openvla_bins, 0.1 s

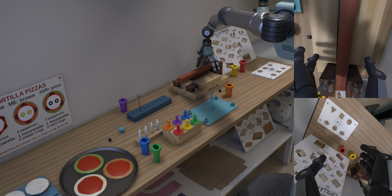R 753 -463 2084, 8 88 47, -14 48 -87, 90, tips 0 -54 145, 23 53 146, 0 53 146, -23 53 147. L 389 -205 2092, 1 92 40, -66 -29 69, 122, tips 0 69 147, 23 -95 135, 0 -71 147, -23 -91 138. Base. Camera 949, -8 -88 -47

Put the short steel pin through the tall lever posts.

128 128 128 128 128 128 182 128 128 128 128 128 128 128 128 128 128 128 128 128 128 128 128 128 128 255 128 130 128 128 126 127 128 128 128 128 125 126 128 128 128
